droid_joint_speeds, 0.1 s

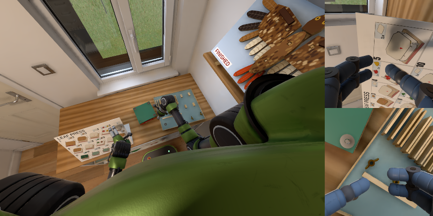R joints -8 -7 100 26 -99 57, 437 -142 902, 29 -9 -95, 60 -76 26, 22, tips 0 -20 129, 12 19 130, -12 19 130. L joints -29 -39 133 -26 -79 47, 365 228 1050, 87 33 -37, -39 0 -92, 18, tips 0 18 146, 12 -17 146, -12 -17 147. Torso joints 787. Base. Head -20 64. Camera 89 -20 1771, 41 -14 -90, -34 -94 0

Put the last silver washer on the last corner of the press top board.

[0.08, -0.26, 0.12, 0.30, 0.56, 1.01, 0.83, 0.000, 0.000, 0.000, 0.000, 0.000, 0.000, 0.000, 0.000, 0.000, 0.00, 0.00, 0.00, 0.00, 0.00, 0.00, 0.86, 0.000, 0.000, 0.000, 0.000, 0.000, 0.000, 0.000, 0.000, 0.000, 0.000, 0.000, 0.000, 0.00, 0.00, 0.00]
